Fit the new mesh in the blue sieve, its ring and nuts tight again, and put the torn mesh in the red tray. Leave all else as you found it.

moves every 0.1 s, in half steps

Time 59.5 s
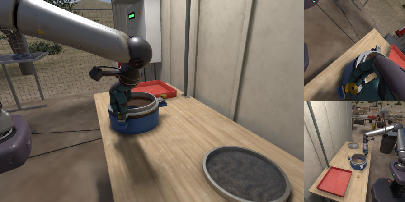C523 R472567379501600500434500575017t516529624i524561625m505563625r490543556l478542551e414482333

R498498500500392502500
R498498502498428502500
Rt499520493
R498498502
hold
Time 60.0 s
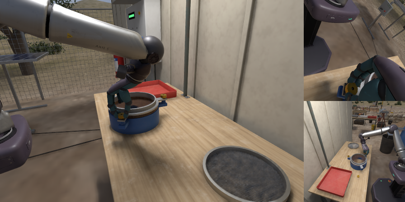C523 R472567379500600500410500543017t515529624i524561625m505563625r490543556l478542551e423487335

hold
R498500502500502500500t499513496i499493498m501494498
Rt500503499i500498499m500498499
R498500502500504500500t500499500i500502500m500501500
R498500500500510500500t500497500i500504500m499504500
R498498500500538500500t500494500i500509500m500507500r500499501l500500501
R498496500500572498500t499493500i499510500m500508500r500498504l500499504
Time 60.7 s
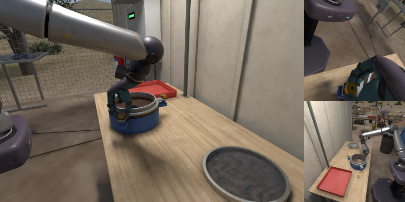C523 R472568379500600500413500550026t516525624i524565625m505567625r490543556l478542551e423487335

R496494498500604498500t499496500i499506500m501505500l501497504
R498494500500624498500r500498506l500499504
R498496498502634500500t500501500r500500504
R498496500502638500500r500500504l500500502
R498496498502638500500r500500503
